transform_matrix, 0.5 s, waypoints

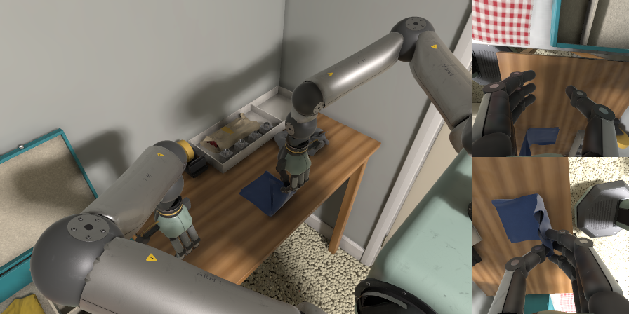R 480 -157 135, 6 0 -100, -99 8 -6, 0, tips 0 -7 145, 23 2 145, 0 10 149, -23 2 146. L 560 194 134, 7 0 -100, 100 2 7, 49, tips 0 34 145, 23 -33 147, 0 -32 147, -23 -33 147. Base. Camera 96 406 886, 53 -49 -69, -70 -72 -3
right matrix: -0.085 -0.994 0.063 0.480 -0.996 0.085 -0.003 -0.157 -0.003 -0.063 -0.998 0.135; gripper: 0.000; thumb: 0.000 -0.007 0.145; index: 0.023 0.002 0.145; middle: 0.000 0.010 0.149; ring: -0.023 0.002 0.146
left matrix: -0.021 0.997 0.074 0.560 1.000 0.021 0.003 0.194 0.001 0.074 -0.997 0.134; gripper: 0.049; thumb: 0.000 0.034 0.145; index: 0.023 -0.033 0.147; middle: 0.000 -0.032 0.147; ring: -0.023 -0.033 0.147
base: 0.000 0.000 0.000

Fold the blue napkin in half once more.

right matrix: 0.013 -1.000 0.011 0.505 -1.000 -0.013 -0.002 -0.154 0.002 -0.011 -1.000 0.129; thumb: 0.000 -0.002 0.143; middle: 0.000 0.001 0.145; ring: -0.023 0.001 0.146
left matrix: -0.021 0.997 0.074 0.560 1.000 0.021 0.002 0.194 0.001 0.074 -0.997 0.134; thumb: 0.000 0.035 0.145; middle: 0.000 -0.033 0.147
